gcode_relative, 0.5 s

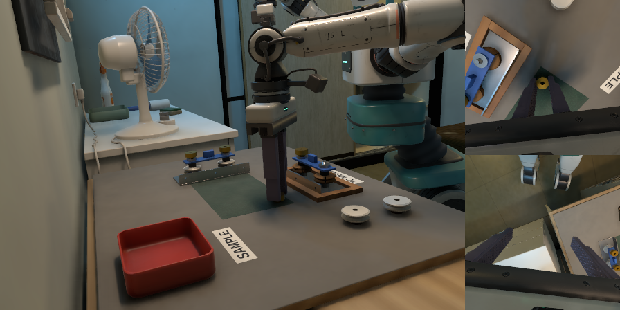R 372 8 253, 0 0 -100, 0 100 0, 128. L 336 531 34, 0 0 -100, 30 95 0, 25. Base. Camera 295 1189 273, 17 -95 -24, -98 -16 -8

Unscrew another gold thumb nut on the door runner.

T2 G91 G1 X-0.1 Y0.1 Z3.0 A0.0 B0.0 C0.0 S38.0
